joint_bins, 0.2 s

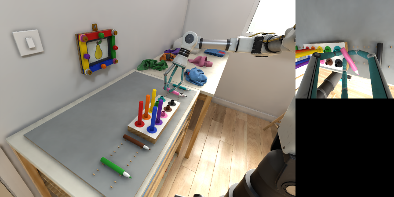R joints 22 72 -29 92 -84 73 -50, 480 -358 89, 11 41 -91, -55 -74 -40, 21, tips 0 -17 199, 16 9 199, -14 7 198. Torso joints 368. Base. Camera 234 390 529, 37 -75 -56, -86 -50 9

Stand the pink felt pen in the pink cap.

113 130 137 130 153 120 99 9 128 128 128 128 128 128 128 128 128 128 128 128 128
